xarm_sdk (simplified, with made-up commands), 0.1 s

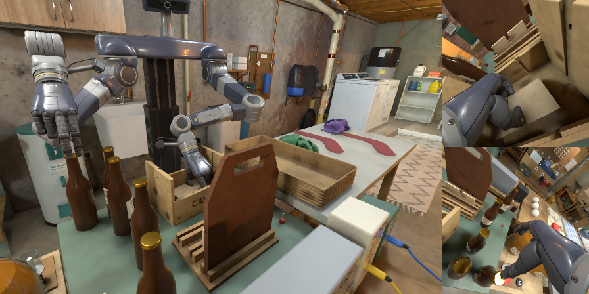R 450 -391 276, 0 0 -100, 100 0 0, 94, tips 15 -8 124, 24 99 126, 6 102 125, -10 40 66, -21 39 61. L 428 -67 35, -4 -1 -100, -98 -22 5, 18, tips 17 -23 107, 17 -68 108, 6 -45 63, -10 -42 56, -22 -41 51. Base. Camera 1034 -359 463, -78 51 -36, 53 85 3
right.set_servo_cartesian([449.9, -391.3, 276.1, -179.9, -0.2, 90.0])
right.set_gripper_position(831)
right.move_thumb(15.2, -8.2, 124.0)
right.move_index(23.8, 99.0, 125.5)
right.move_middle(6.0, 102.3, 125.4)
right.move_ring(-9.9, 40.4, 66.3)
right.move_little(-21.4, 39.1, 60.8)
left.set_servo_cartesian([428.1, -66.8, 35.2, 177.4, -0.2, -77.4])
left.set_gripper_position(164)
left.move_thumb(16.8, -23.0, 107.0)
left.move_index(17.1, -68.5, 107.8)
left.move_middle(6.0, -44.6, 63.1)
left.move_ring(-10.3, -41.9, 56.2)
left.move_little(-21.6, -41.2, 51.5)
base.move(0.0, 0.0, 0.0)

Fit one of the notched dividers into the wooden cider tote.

right.set_servo_cartesian([449.7, -391.3, 276.2, -179.9, -0.1, 90.1])
right.set_gripper_position(652)
right.move_thumb(15.1, 3.8, 124.3)
right.move_index(23.8, 86.7, 125.3)
right.move_middle(6.0, 90.3, 125.3)
right.move_ring(-9.9, 40.6, 66.2)
right.move_little(-20.8, 39.0, 60.0)
left.set_servo_cartesian([429.1, -73.1, 67.5, 177.4, -0.2, -77.5])
left.set_gripper_position(28)
left.move_thumb(16.7, -26.7, 105.3)
left.move_index(18.1, -62.9, 106.1)
left.move_middle(6.0, -44.6, 63.0)
left.move_ring(-10.5, -42.2, 55.8)
left.move_little(-21.1, -41.1, 51.5)
base.move(-0.1, 0.0, 0.0)
